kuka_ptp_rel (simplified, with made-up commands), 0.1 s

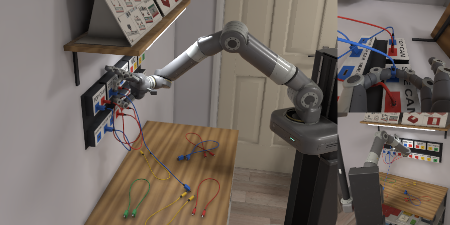R joints 21 47 -23 89 -27 -97 77, 805 -255 1227, 91 40 4, -4 -2 100, 5, tips 0 -16 157, 30 98 175, 0 12 160, -30 98 175. Torso joints 826. Base. Camera 1164 1233 1852, -34 -84 -42, -93 37 1

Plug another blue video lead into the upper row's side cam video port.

GRIP(27.2)
SET_thumb({thumb_x 0.0, thumb_y -6.2, thumb_z 0.9})
SET_index({index_x 0.0, index_y 8.0, index_z -6.7})
SET_middle({middle_x 0.0, middle_y 7.0, middle_z 2.0})
